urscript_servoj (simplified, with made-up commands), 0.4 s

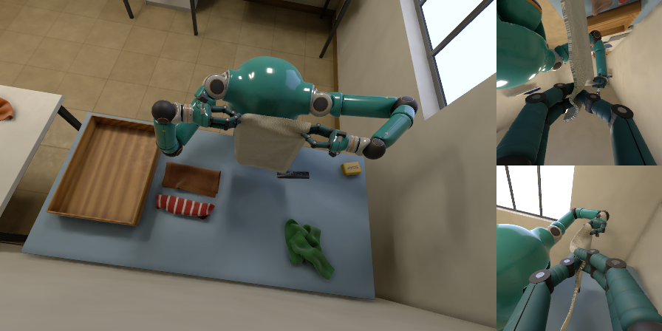R joints 76 41 22 121 127 -88 76, 312 -117 456, -20 97 -16, 95 24 22, 0, tips 0 -4 145, 12 0 145, -12 7 148. L joints 77 112 -33 124 11 61 1, 310 137 421, -19 -96 -19, 95 -23 22, 0, tips 0 5 142, 12 -8 145, -12 -8 145. Torso joints 413. Base. Camera 756 -87 1117, -38 5 -92, -12 99 10
right: servoj([1.3332, 0.7201, 0.3911, 2.1130, 2.2181, -1.5404, 1.3284])
right: rq_move(255)
right: set_thumb([0.000, -0.004, 0.145])
right: set_index([0.012, 0.000, 0.145])
right: set_middle([-0.012, 0.007, 0.148])
left: servoj([1.3423, 1.9509, -0.5776, 2.1607, 0.1909, 1.0712, 0.0133])
left: rq_move(255)
left: set_thumb([0.000, 0.005, 0.142])
left: set_index([0.012, -0.008, 0.145])
left: set_middle([-0.012, -0.008, 0.145])
set_torso([0.413])
set_base([0.000, 0.000, 0.0000])

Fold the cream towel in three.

right: servoj([1.3951, 0.6823, 0.3864, 2.0738, 2.2245, -1.6555, 1.1193])
right: set_thumb([0.000, 0.022, 0.129])
right: set_index([0.012, -0.016, 0.136])
right: set_middle([-0.012, -0.016, 0.135])
left: servoj([1.3623, 1.9061, -0.5462, 2.1396, 0.0853, 1.1102, -0.1153])
left: set_thumb([0.000, -0.012, 0.132])
left: set_index([0.012, 0.008, 0.137])
left: set_middle([-0.012, 0.009, 0.137])
set_base([0.000, 0.000, 0.0001])
